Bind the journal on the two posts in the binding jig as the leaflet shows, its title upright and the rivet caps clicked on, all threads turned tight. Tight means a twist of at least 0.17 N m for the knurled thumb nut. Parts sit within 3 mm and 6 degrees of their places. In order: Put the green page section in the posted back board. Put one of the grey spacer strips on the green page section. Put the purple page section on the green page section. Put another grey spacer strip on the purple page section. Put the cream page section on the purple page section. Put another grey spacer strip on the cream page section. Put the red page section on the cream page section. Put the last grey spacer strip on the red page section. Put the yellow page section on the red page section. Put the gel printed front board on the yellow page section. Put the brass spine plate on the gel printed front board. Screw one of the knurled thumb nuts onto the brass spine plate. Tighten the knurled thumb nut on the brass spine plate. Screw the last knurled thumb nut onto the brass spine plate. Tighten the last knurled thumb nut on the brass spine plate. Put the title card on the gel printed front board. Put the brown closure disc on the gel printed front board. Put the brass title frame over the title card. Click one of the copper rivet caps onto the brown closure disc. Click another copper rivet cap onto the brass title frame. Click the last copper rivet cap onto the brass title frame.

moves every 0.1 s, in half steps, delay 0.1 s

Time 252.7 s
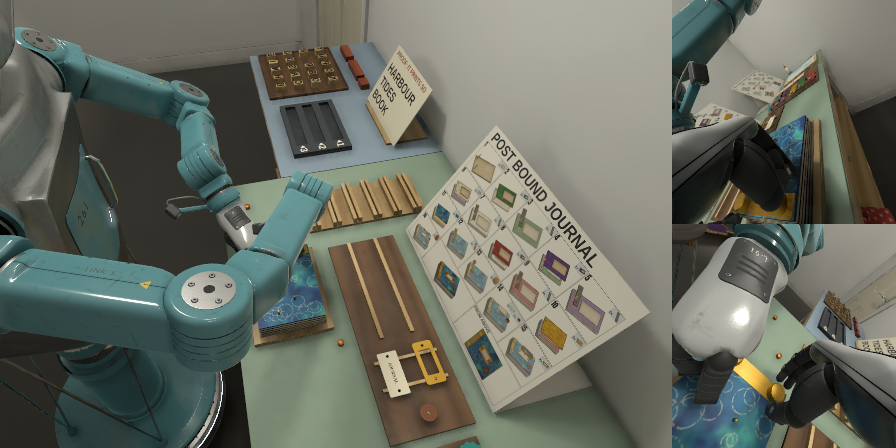C549 R483680398505599487460514591031t515524624i521570625m504570625e468615318 L464683383517597482432525569000t521456580i519461620m506456575e415652477

R498502499500394500500
R498502499500396500500
R501502498500396500500e499498581
R501500498499396497500
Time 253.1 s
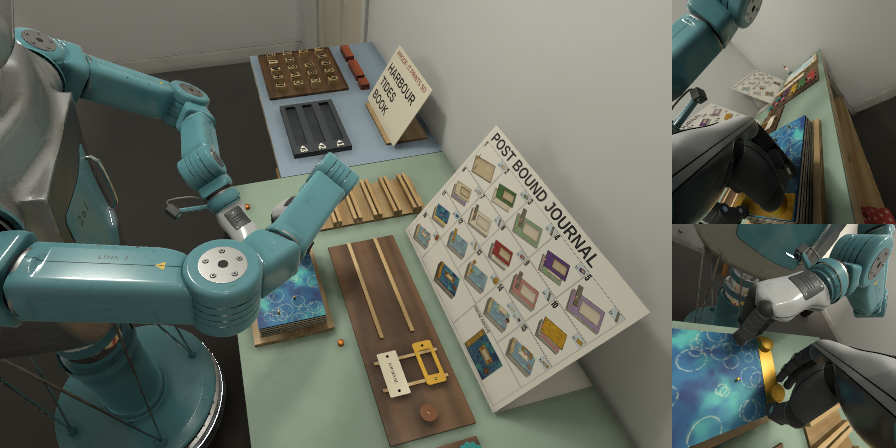C549 R483680398512599495409513538031t515524624i521570625m504570625e468618334 L464683383517597482432525569000t521456580i519461620m506456575e415652477

R501500498499396497500
R501502498499396497500
R504504500497406505500e482494574
R507506499490422515500
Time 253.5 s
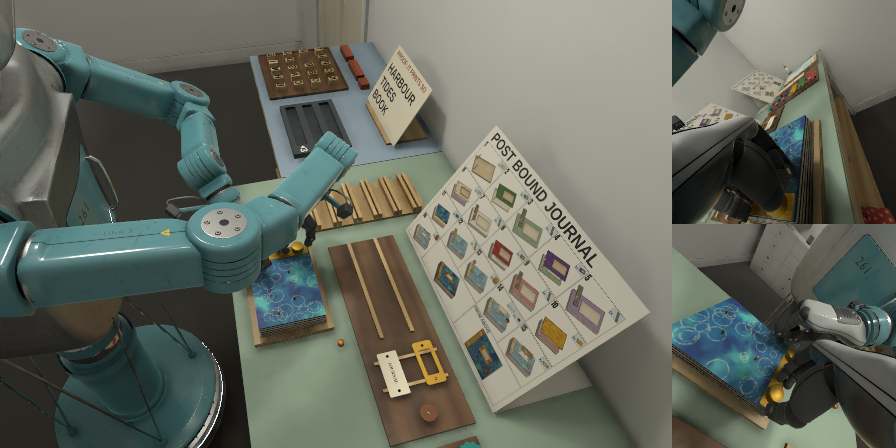C549 R483680398508600505408510461031t515524624i521570625m504570625e465617348 L464683383517597482432525569000t521456580i519461620m506456575e415652477

R506506501490450517500t500504500i500496500m500495500
R504504502494478508500
Ri500496500m500495500
Rt500503500i500496500m500495500
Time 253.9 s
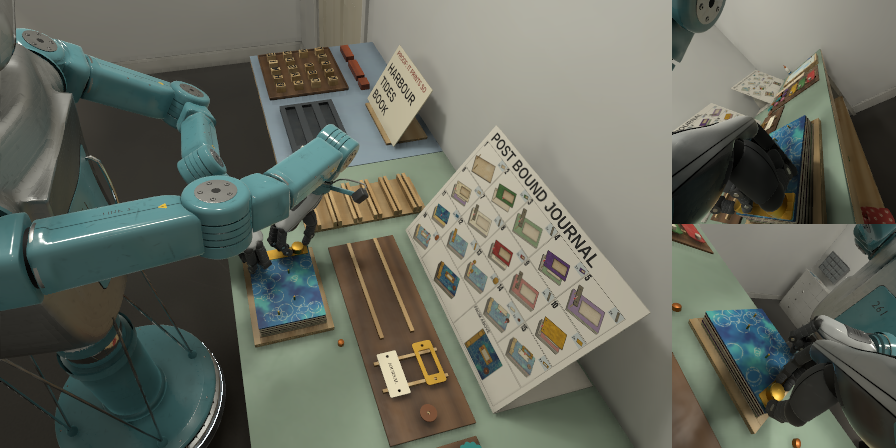C549 R483681398502600502415502447024t515527624i521566625m504565625e461618359 L464683383517597482432525569000t521456580i519461620m506456575e415652477

R503502499498502499500t500503500i500496500m500495500 Li499498501
R503502499500504500500t500504500i500496500m500495500
R500502500500512500500t500498500i500501500m500495500
R500502500500526500500t501505499i500496499m500499499
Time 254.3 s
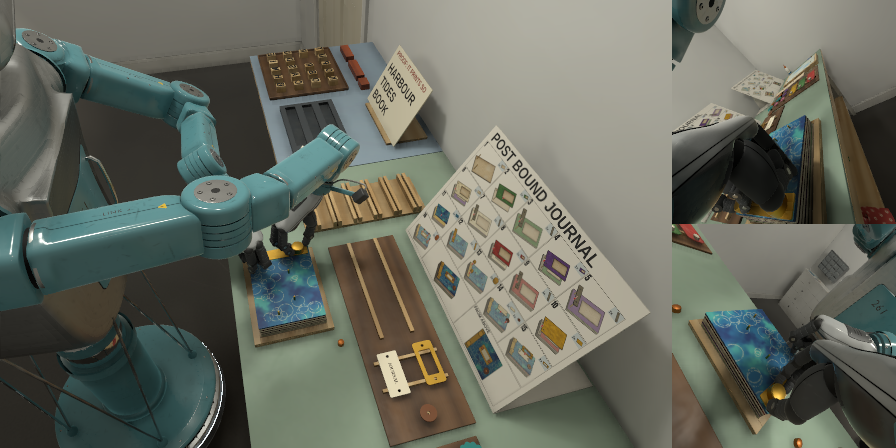C549 R483681398502600501413502450019t515528624i521564626m504560626e462618359 L464683383517597482432525569000t521456580i519461620m506456575e415652477

R502502501500538500500t502515496i499490497m500497498
R503500499500546500500t503524492i499485495m500495497
R503500499500548500500t503518495i499489497m500495498
R500500500500548500500t504518495i499489497m501494498e513498460
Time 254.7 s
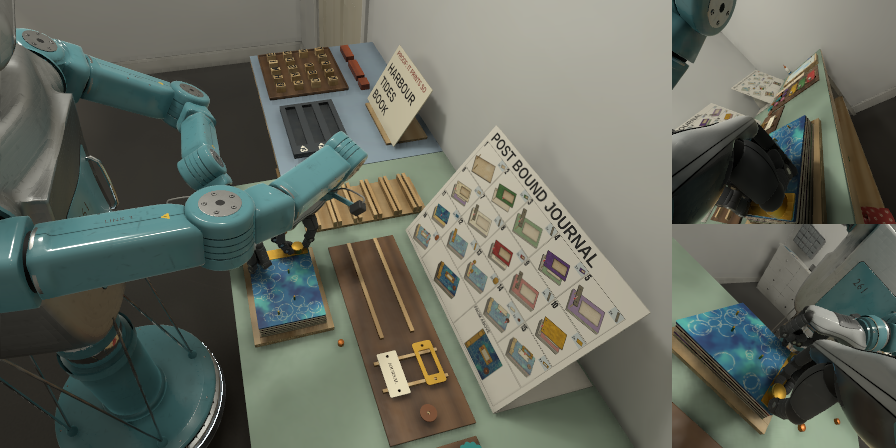C549 R483681398502600500402502479016t513530624i521562625m504560625e464620353 L464683383517597482432525569000t521456580i519461620m506456575e415652477

R500500500500548500500t505519494i499488496m501493497
R502500501502548501500t507522493i499487496m501492497
R502500501502548501500t509524491i499486495m500491496
R502500501502548501500t510525491m500490496
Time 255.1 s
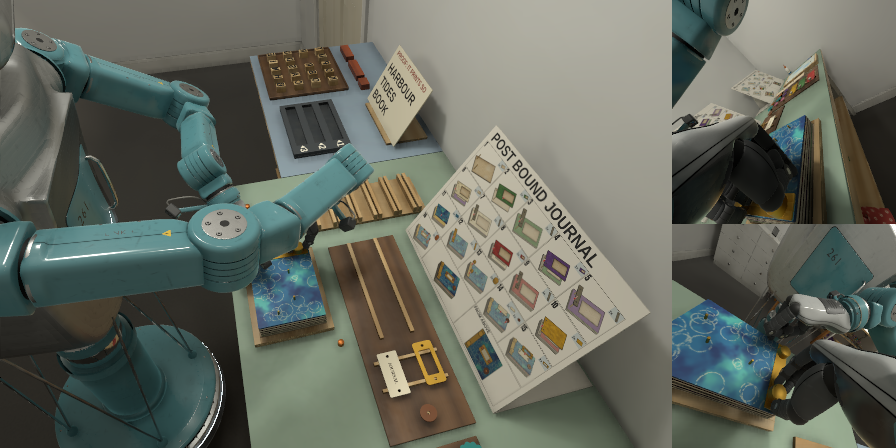C549 R483681398502600499401502513015t509530624i521561625m504561625e466620344 L464683383517597482432525569000t521456580i519461620m506456575e415652477

R502500501501548503500t511525491
R502500501501548503500
R502498501501538503500e505498458
R503498499502520501500t514525491i498485494
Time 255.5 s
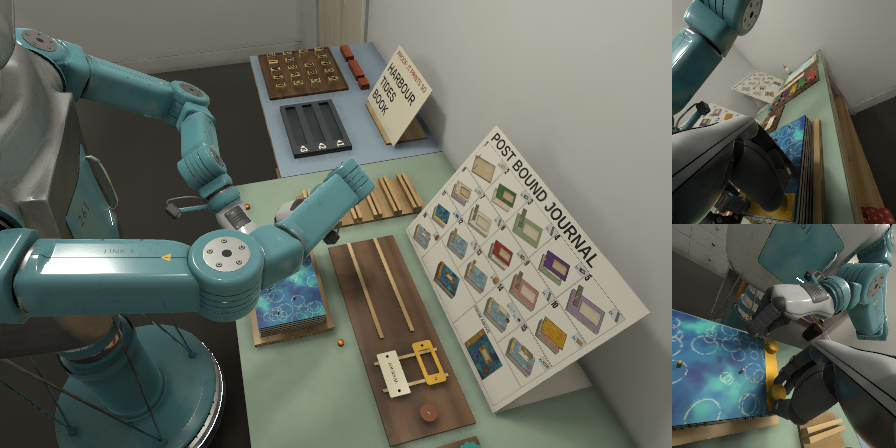C549 R483681398500600499411500545014t508531623i522561625m504559625e467621334 L464683383517597482432525569000t521456580i519461620m506456575e415652477

hold
hold
hold
R501500498502522501500t514525491m501493497
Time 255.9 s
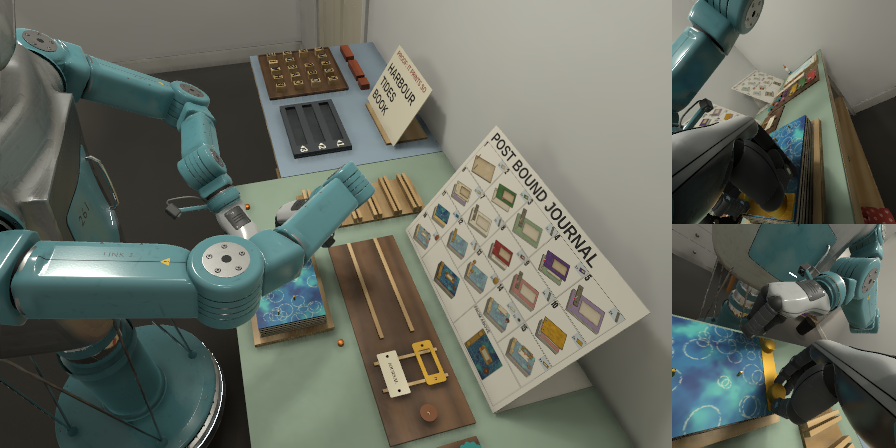C549 R483681398500600500411500546014t510531623i521562625m504559625e468621333 L464683383517597482432525569000t521456580i519461620m506456575e415652477

R501498498501540503500
R501498498503548504500
R501500498503550504500 Li499497501
R501498498502550501500t515525490m500492496e496494445
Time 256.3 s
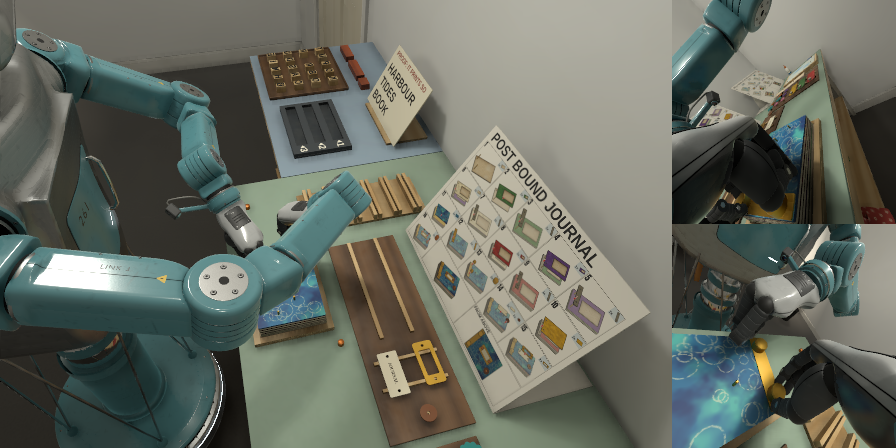C549 R483681398498600501429498571014t510531624i521562625m504559625e467622323 L464683383517597482432525569000t521456580i519461620m506456575e415652477

R501498498502546501500
R500498500502530501500
Li499498501
Rt516524491i499482493
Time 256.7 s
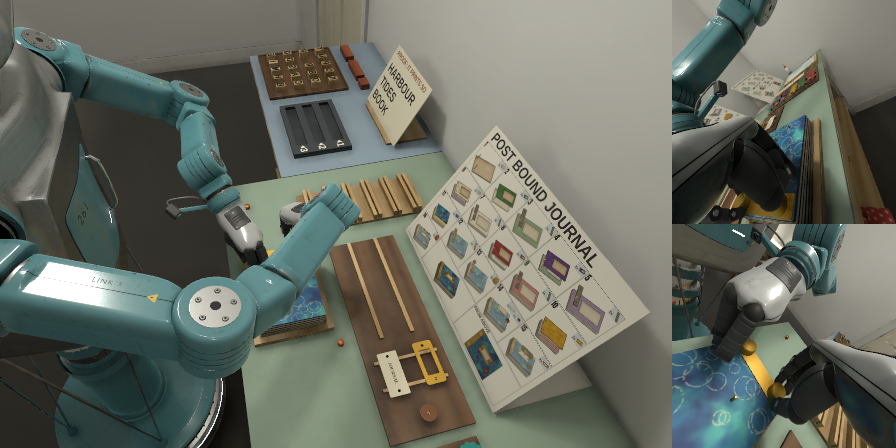C549 R483681398499600502446497584014t511532623i521563625m504559625e467621317 L464683383517597482432525569000t521456580i519461620m506456575e415652477

Li499499501
R498498499500506500500
R498500499500522500500
R498500499500538500500t516525490m500494497 Li500499501
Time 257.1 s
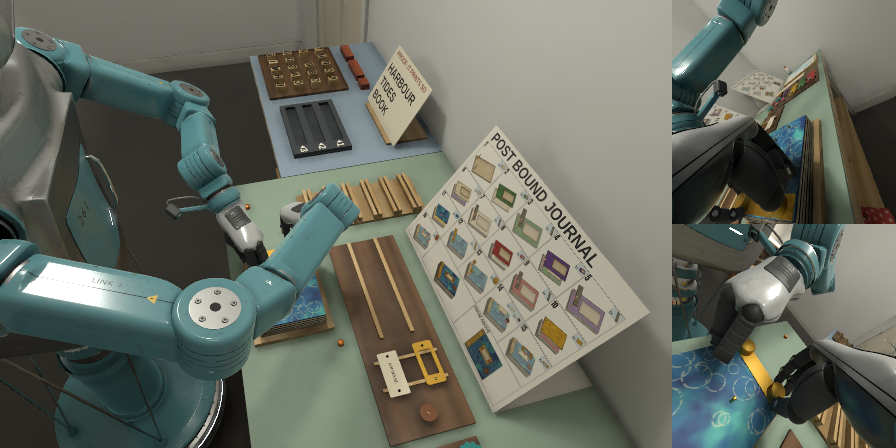C549 R484681398499600502451497587014t512532624i522563625m504558625e467621315 L464683383517597482432525569000t521456580i519462620m506456575e415652477

R498500499500548500500e497482461
R498500499500550500500
R498498499502550501500 Li499498501
R502498501502546501500t506524490
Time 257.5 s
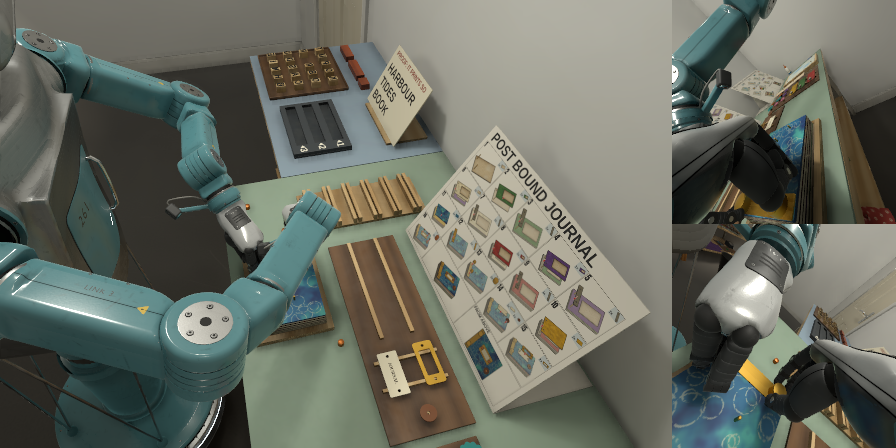C549 R483681398499600502483497598006t528538622i522560625m503559625e466617308 L464682383517597482432525569000t521456580i519461620m506456575e415652477

R505498498500530500500t495514495m502492497 Li499498501
R507498495t489503499i499489495m502494497 Li499497501
Rt490502500
Li499497501
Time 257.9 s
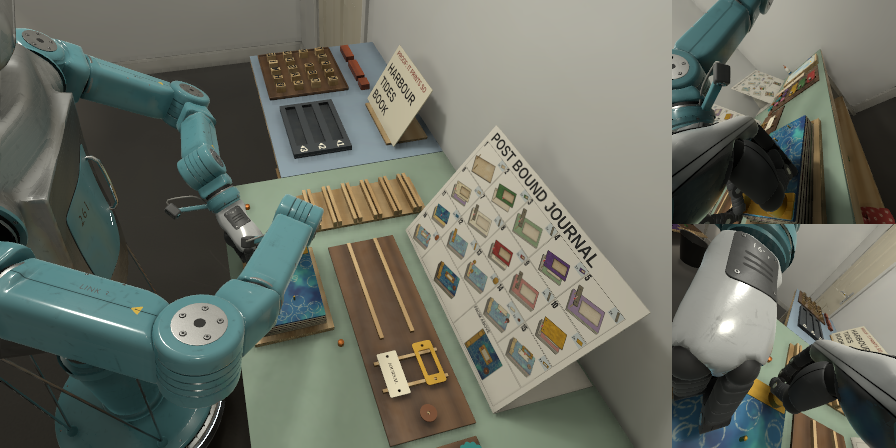C549 R482681399499600503496497600000t528550617i521557623m504558625e466616307 L463682383517597482432525569000t521456580i519460621m506456575e415652477

Ri499490496 Li499497501
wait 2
Rt494501500
Rt493493503i500497499m500499499 Li499498501
Rt491480506i500507501m500507500 Li499499501
Rt490473507i500512501m500511500
Rt488470508m500511501
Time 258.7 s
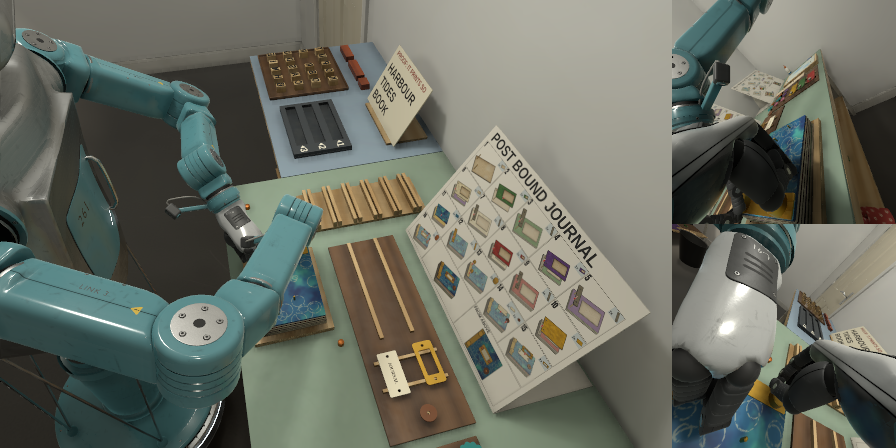C549 R482681399499600503496497600000t527548618i521562624m504564624e466616307 L463682383517597482432525569000t521456580i519460621m506456575e415652477

Rt486467507i500507501m500506501 Li500499500
Rt484464506
Rt482461505
Rt479458504
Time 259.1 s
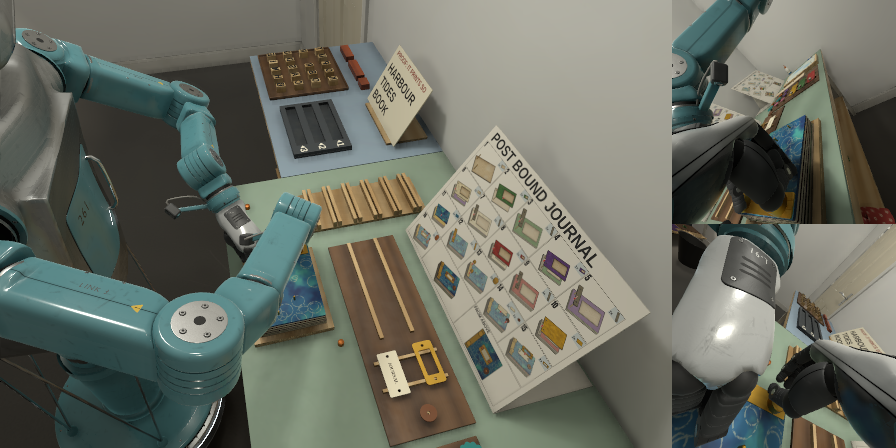C549 R481680400499600504496496600013t525542619i521569625m504570625e466616308 L463683383517597482432525569000t521456580i519459621m506456575e415652477

Rt477456503 Li500501500
R518504480t476457501
R504496497t495495499 Li500501500
R499488502t509517501
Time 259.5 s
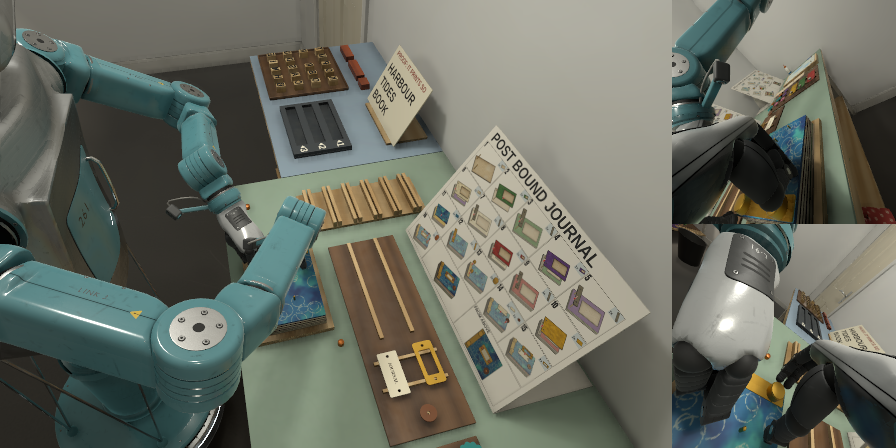C549 R483680397500600503496497600052t504503623i521569625m504570625e466615306 L464683383517597482432525569000t521456580i519462620m506456575e415652476

Rt512523502
Rt509517501
R500500500
hold
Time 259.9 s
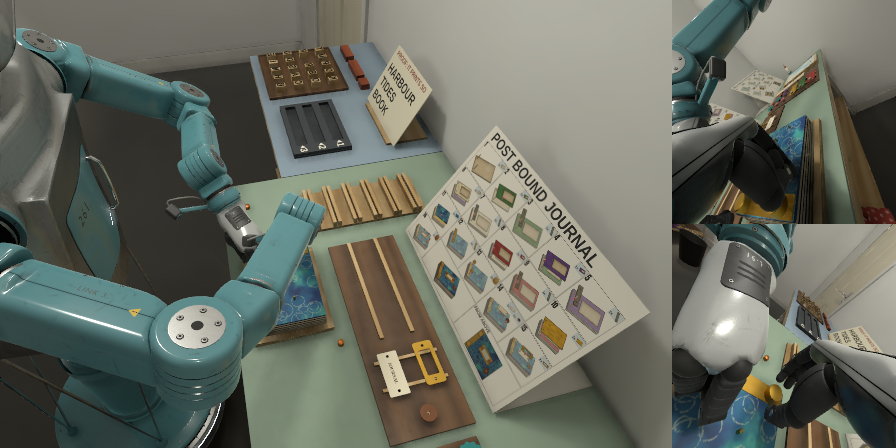C549 R483679398500600503496497600032t515523625i521569625m504570625e466615306 L464683383517597482432525569000t521456580i519462620m506456575e415652477

hold
R502500501 Li499499501
hold
Li499498501
Li500499500
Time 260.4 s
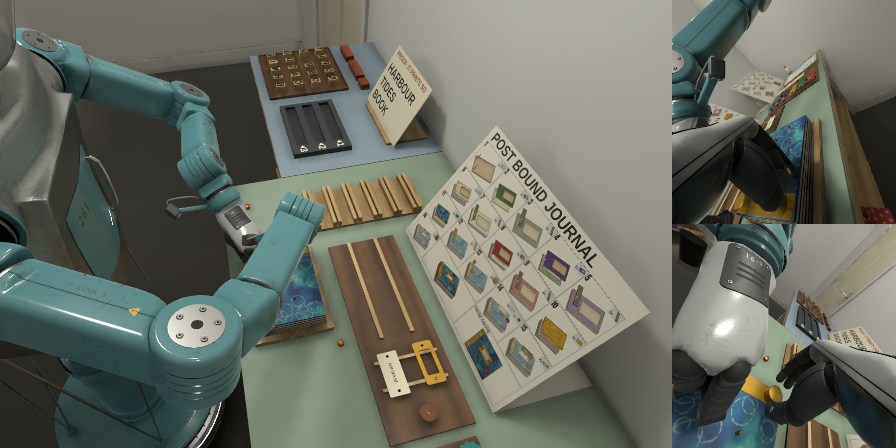C549 R483679398500600503496497600031t515523625i521569625m504570625e466615306 L464682383517597482432525569000t521456580i519462621m506456575e415652477

hold
Li499497501
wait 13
Li499498501
hold
hold
hold
hold
hold
hold
hold
Li499499501
hold
hold
Li499498501
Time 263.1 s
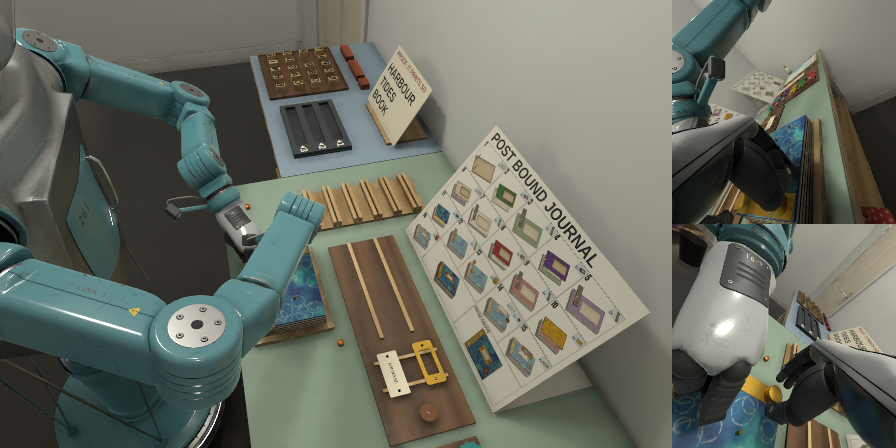C549 R483679398500600503496497600031t515523625i521569625m504570625e466615306 L464683383517597482432525569000t521456580i519461620m506456575e415652477

hold
Li499497501
hold
R501504503488476497500 Li499496502
R500508504472440493500e518492573 Li499496502
R497508505470414492500e517498590
R498504504485404495500e510508580 Li499495502
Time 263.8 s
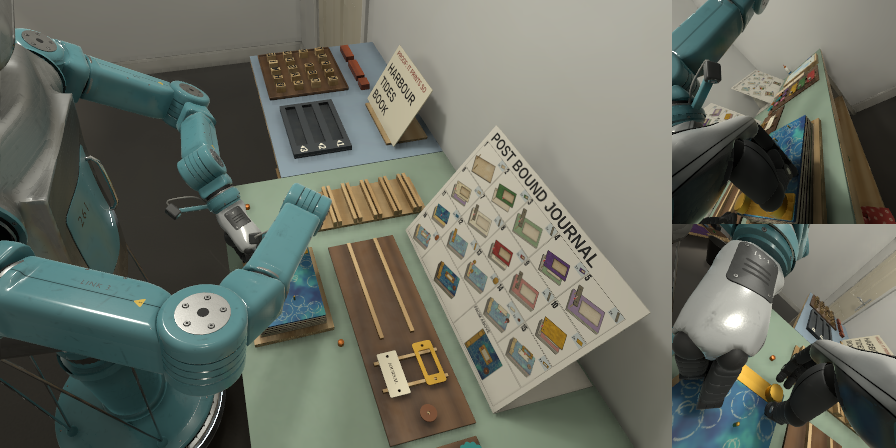C549 R483680398506599489461512591031t515523625i521569625m504570625e468614318 L463682383517597482432525569000t521456580i519461621m506456575e415652477

R498502499496404498500
R501500498500404500500 Li499495502
R501502498503414508500
R503506499508428520500t500501500m500499500
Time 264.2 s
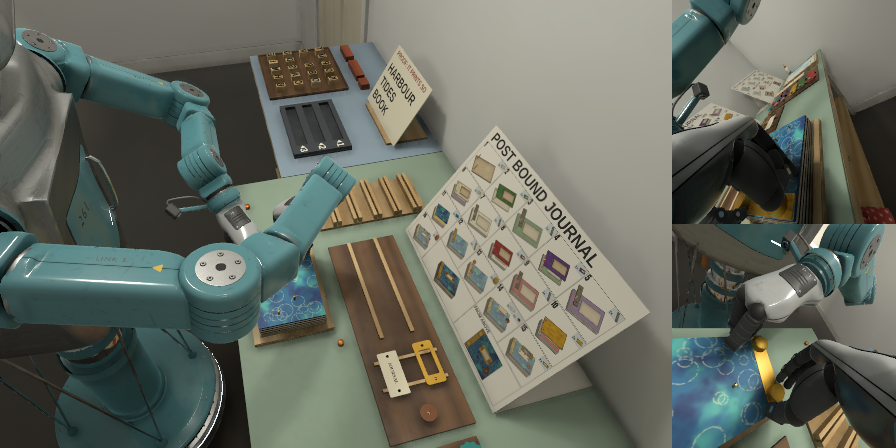C549 R483680398511599493416513552031t515523625i521569625m504570625e468618332 L464683383517597482432525569000t521456580i519461620m506456575e415652477

R504508497508454520500t500506500i500495500m500495500
R503506499504480511500
Rt500506500i500495500m500495500
R502500501500502500500t500506500i500495500m500495500
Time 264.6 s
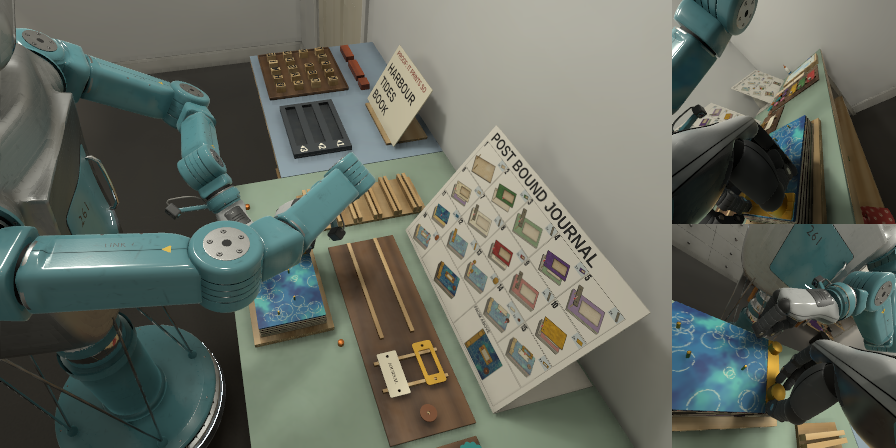C549 R483681398501600500404501527022t515528625i521565625m504565625e467621340 L464683383517597482432525569000t521456580i519460621m506456575e415652477

Rt500501499i500495500m500495500
Ri500499500m500494500
R500502500500512500500t500504499i500498499m500499499e502494486 Li499496502
R503502499500530500500t501517496i500491497m500497498
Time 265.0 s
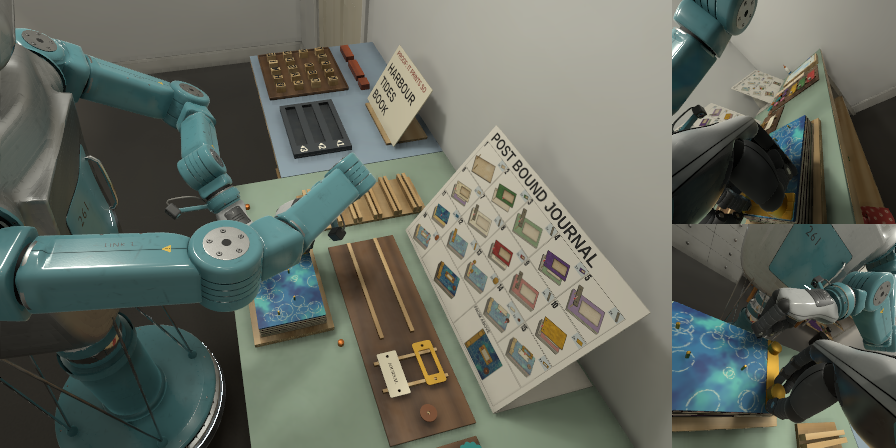C549 R483681398501600500404501529020t515527625i521563626m504561626e467620338 L463683383517597482432525569000t521456580i519460621m506456575e415652477

R503500499501542503500t502528491i499484494m500494496
R501500498503546504500t503525492
R500500500503546504500
R501498503503548504500t506525491i498484494m501493497
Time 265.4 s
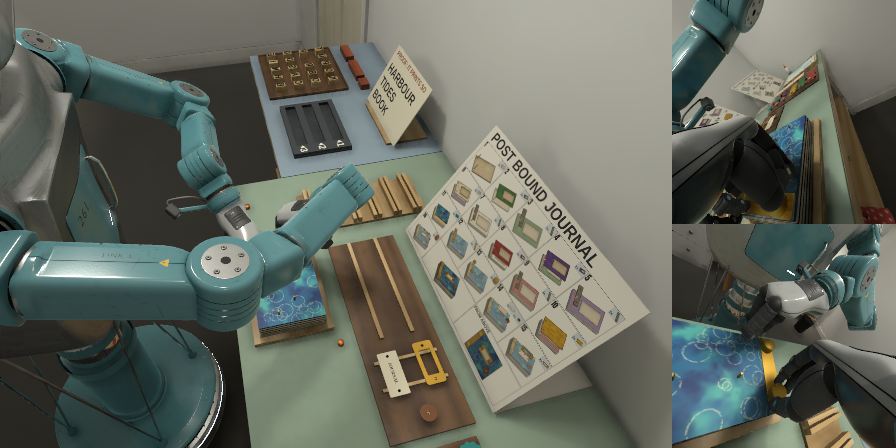C549 R483681397500600500417499556015t512531624i522562625m504561625e468621328 L464683383517597482432525569000t521456580i519461620m506456575e415652477

R501498503504548502500t509528489i498482493m501491496e498494448
R502498501504548502500t510531487i498480492
R500498500502536501500t510528489i499482493m500493497
Rt512530488i499480493m500492497
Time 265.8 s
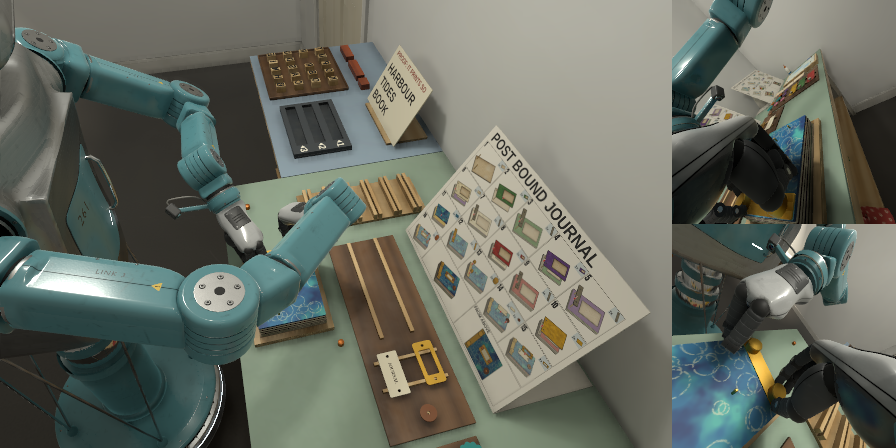C549 R483681398498600502440497580014t509532624i521562625m504560624e467620318 L464683383517597482432525569000t521456580i519461621m506456575e415652477

R502498501500504500500t514531487i499480492m500491496
Ri499480492
hold
hold
Rt515531487m501492497
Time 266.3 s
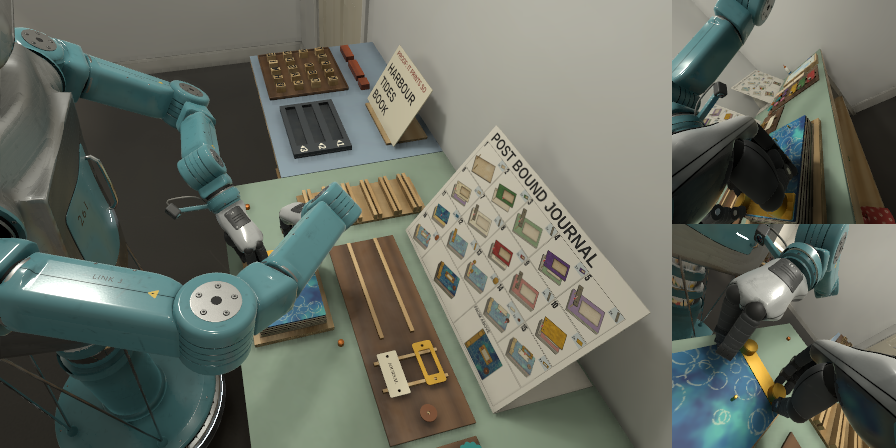C549 R483681398498600502443497582014t509532624i521562625m504560624e467620318 L464683383517597482432525569000t521456580i519461621m506456575e415652477

R500496500
hold
Rt515532486
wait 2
R502498501500522500500t516532486i499479491
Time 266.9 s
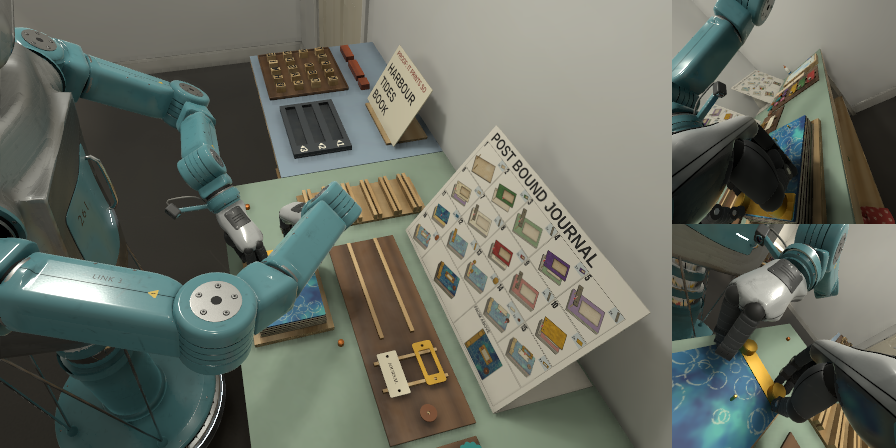C549 R483681398498600502443497582014t510532624i521562625m504560625e467620318 L463683383517597482432525569000t521456580i519461620m506456575e415652477

R502498501500540500500
R499498497500548500500
R498498499500546500500e496478462
R498500499502532501500t517531486i498477491m500495498
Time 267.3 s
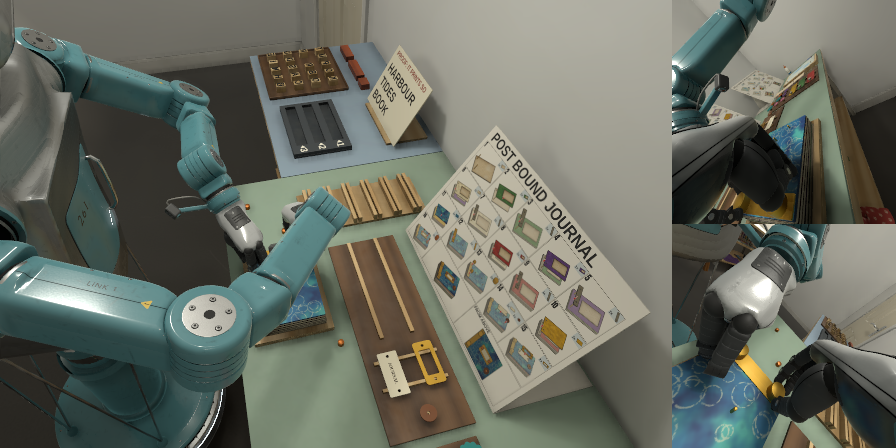C549 R483681398499600503472497596012t510533624i522562625m504558624e466618311 L463683383517597482432525569000t521456580i519461620m506456575e415652477

hold
Rt519531486i497477490 Li499495502
R497500501
R497500501497504501500i494476489m500497499
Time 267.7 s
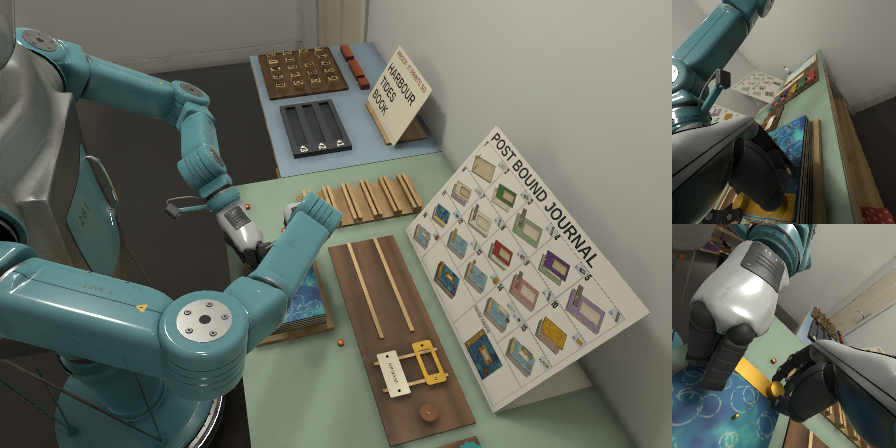C549 R484680398499600503475497597010t511534624i526562626m504556623e466617310 L463683383517597482432525569000t521456580i519461620m506456575e415652477

R496502500497520501500
R498502499500538500500
R498500499500548500500
R497500501500546500500t519531486i497476490m501498499
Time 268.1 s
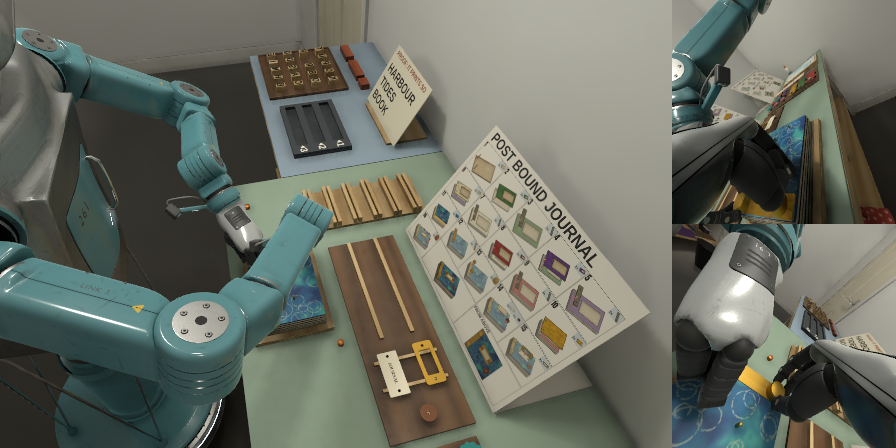C549 R484681398500600503496497600011t511533624i523563626m504556624e466614307 L464683383517597482432525569000t521456580i519461620m506456575e415652477

R497498501500530500500e502470496 Li499496502
Ri495475488
Ri490473487m500498499
hold
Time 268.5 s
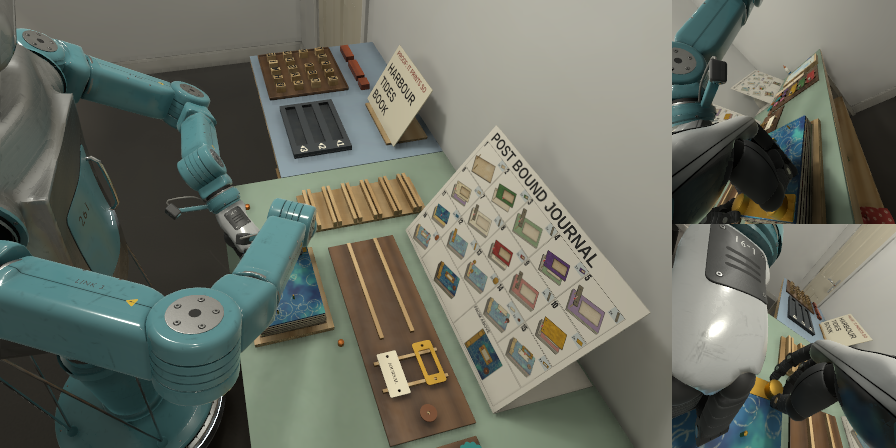C549 R484681398500600503509497600009t512535624i527563626m504555623e466610306 L463683383517597482432525569000t521456580i519462620m506456575e415652477

Rt513523491i493478491m500499500 Li499496502
Rt506508498i499492498
Rt501500500i502500500m500501500
Rt501499500i503501500
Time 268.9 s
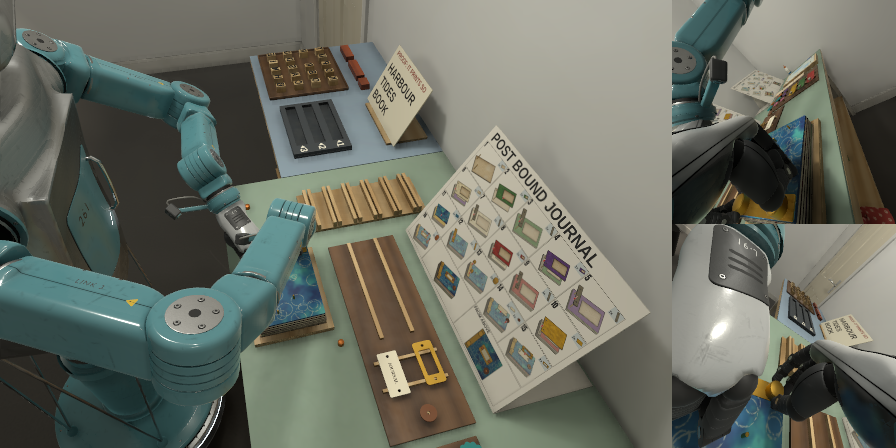C549 R484681398500600503509497600012t511533624i528564626m504556624e466610306 L463683383517597482432525569000t521456580i519462620m506456575e415652477

Rt501499500i502502500m500502500
Rt502499500i501502500m500503500 Li499497502
Rt502495500i499505500m501507500
Rt504491499i497506499m501512500
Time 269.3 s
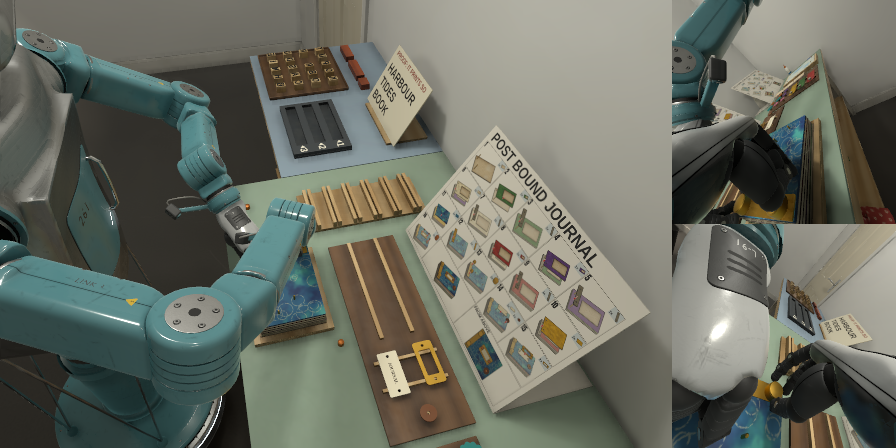C549 R484680398500600503510497599018t512530624i529566626m504560624e466610306 L464683383517597482432525569000t521456580i519462620m506456575e415652477

Rt504491500i495504500m500513501
Rt503495500i496502500m500507501
Rt501499501i496500500
Rt500501500i497499499m500499500 Li499496502
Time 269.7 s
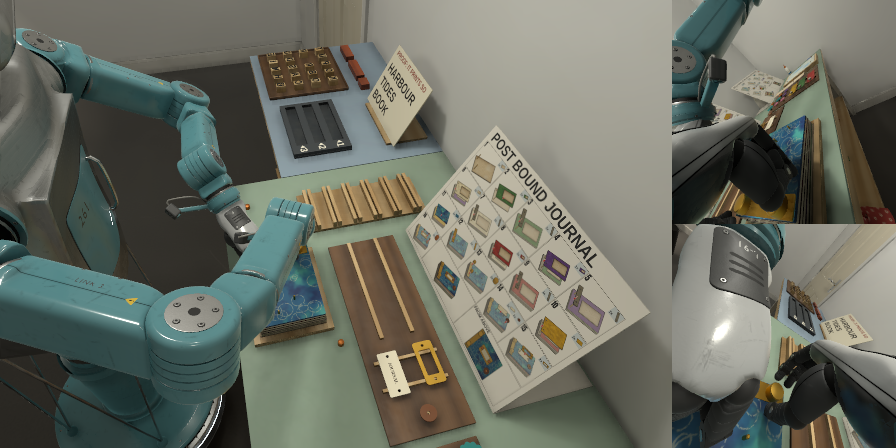C549 R483680398500600503509497600034t516522624i524570626m505571625e466610306 L464683383517597482432525569000t521456580i519462620m506456575e415652477

hold
Ri499500500
Li499495502
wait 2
R500502500
R500504500
hold
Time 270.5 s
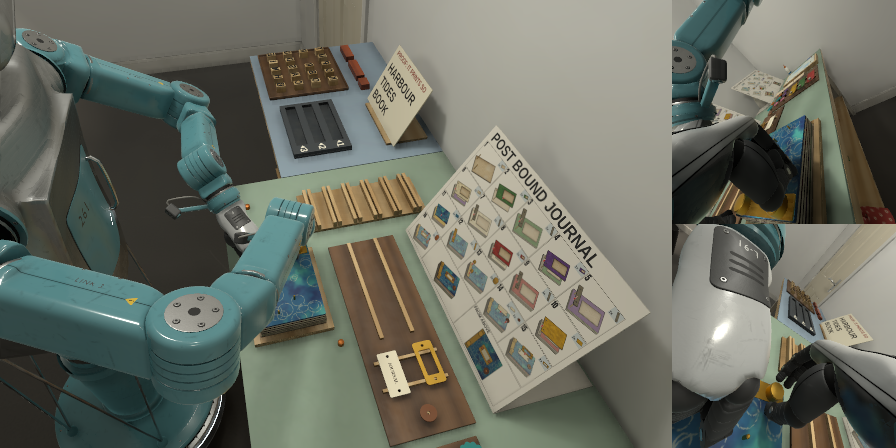C549 R483681398500600503509497600032t516523624i522570626m505570625e466610306 L464683383517597482432525569000t521456580i519461620m506456575e415652477

hold
hold
R520476472500516500500t500494500i500506500m500506500 L503484504i499496502
R542458440500534500500t500493500i500507500m500507500 L504456506
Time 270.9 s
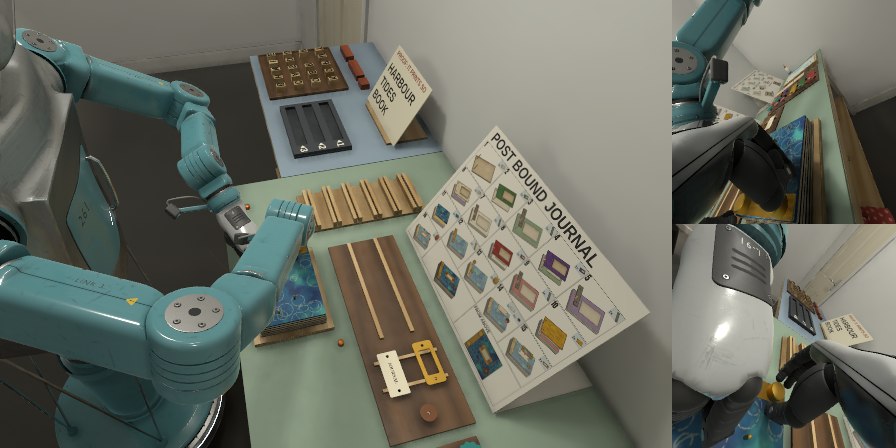C549 R486678394500600503517497598037t515521624i522573626m505573625e466609305 L464680384517597483432524569000t521456580i518458622m506456575e416651477

R560470411499546502500i499506499 L509436513502500501500i499497502
R566496399499554502500i500503500 L521440530505500503500i499496502
R573510393497558501500i500501500e469494441 L544462565510502507500i499496502
R574512391497560501500e470496448 L563484595514502513500
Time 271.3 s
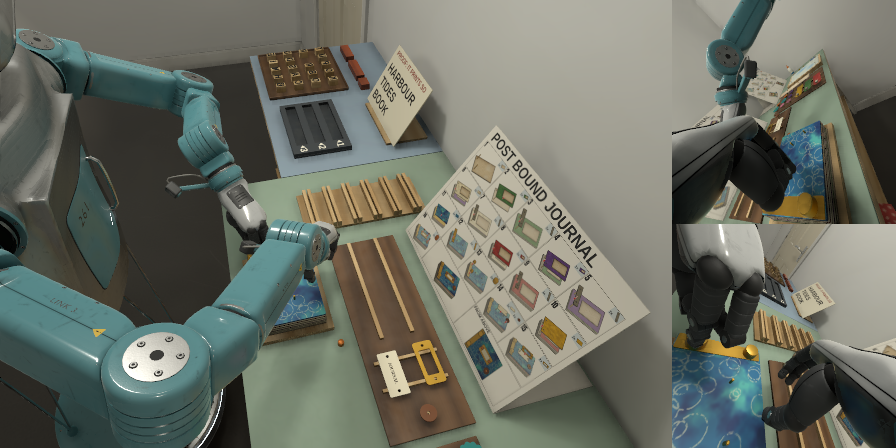C549 R500677373500600502554498584046t515517624i521577625m505577625e459606291 L470670393513598488432518571000t521456580i517453624m506456575e419643481

R574512391497560501500e470502452 L572494608515502516500i500498501
R572512391498558499500e475508464 L574496609515504514500
R572512391498558499500e477506469 L574494609514504513500
R574512391497560501500e484508479 L568496604512502512500
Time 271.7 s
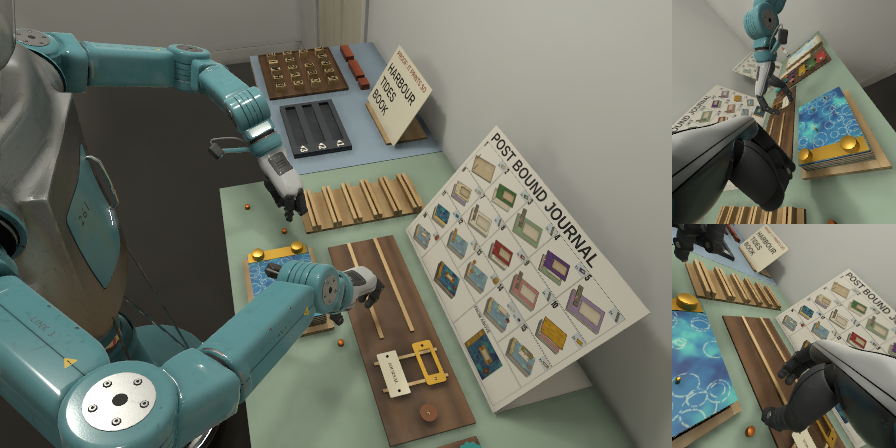C549 R514679353500600501581499559046t515516624i521577625m505577625e454607282 L483669414504600496432505573000t521456580i518452625m506456575e420631488

R574512391497560501500e492508489 L542498565509502509500
R568510400498554499500e495506493 L516500523
R542506436500534500500 L502500501
R516502476500514500500
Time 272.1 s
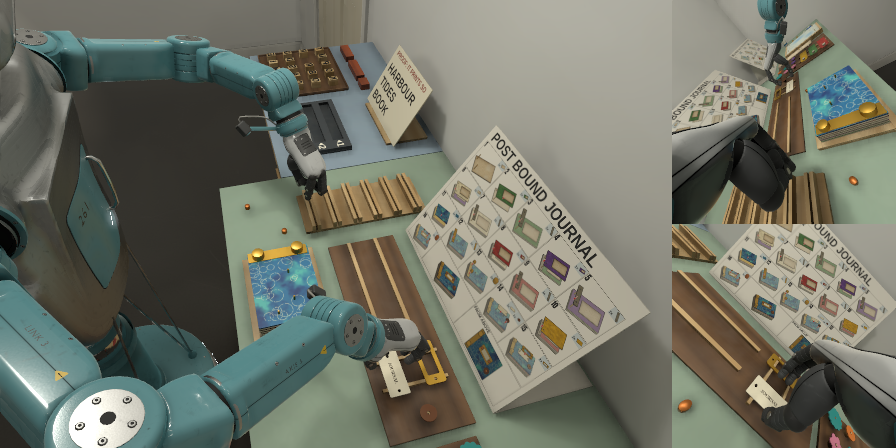C549 R528681333499600501597500525046t515516624i521577625m505577625e453609280 L488669422500600500433500574000t521456580i518452625m506456575e421629489

hold
hold
hold
hold
hold
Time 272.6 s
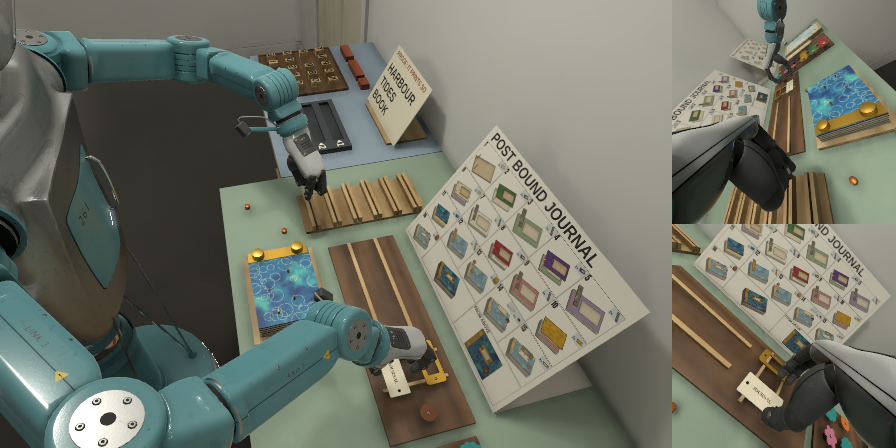C549 R528681333500600500597500525046t515516624i521577625m505577625e453609281 L488669422500600500433500574000t521456580i518452625m506456575e421629489

R499500502
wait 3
R500524509
R502544514498498499500
R504550511
